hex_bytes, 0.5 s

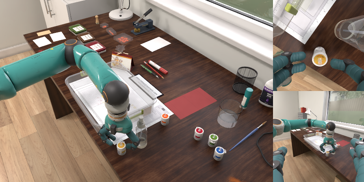R -193 431 185, 10 7 99, 99 -11 -10, 126, tips 0 -75 146, 12 74 147, -12 74 147. L -63 685 527, 0 100 0, 92 0 -38, 44, tips 0 30 129, 12 -31 131, -12 -31 131. Camera 724, -1 64 76, 100 1 0

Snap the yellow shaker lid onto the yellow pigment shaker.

8008008008008008000008008008008008008008008008008017F2669771828802AA1800800800800800800800800800
